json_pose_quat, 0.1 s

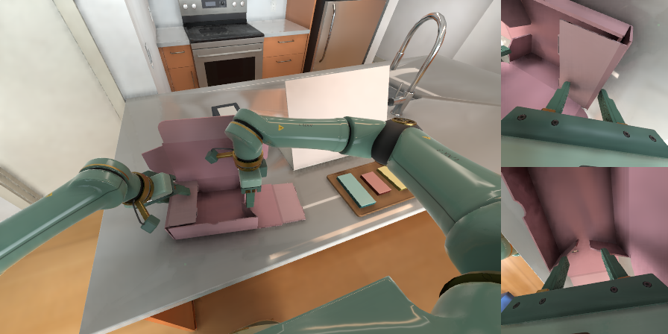R 424 -118 78, -2 1 -100, 98 -17 -2, 60. L 481 74 75, 36 -40 -84, 15 92 -37, 53. Base. Camera 122 -24 521, 65 -22 -73, -32 -95 0
{"right": {"position": [0.424, -0.118, 0.078], "rotation": [0.009, -0.766, -0.643, 0.003], "gripper": 0.060}, "left": {"position": [0.481, 0.074, 0.075], "rotation": [0.195, 0.036, 0.959, -0.201], "gripper": 0.053}, "base": [0.000, 0.000, 0.000]}

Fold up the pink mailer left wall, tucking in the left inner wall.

{"right": {"position": [0.425, -0.121, 0.067], "rotation": [0.011, -0.767, -0.642, 0.010], "gripper": 0.062}, "left": {"position": [0.482, 0.069, 0.070], "rotation": [0.204, 0.058, 0.972, -0.103], "gripper": 0.050}}
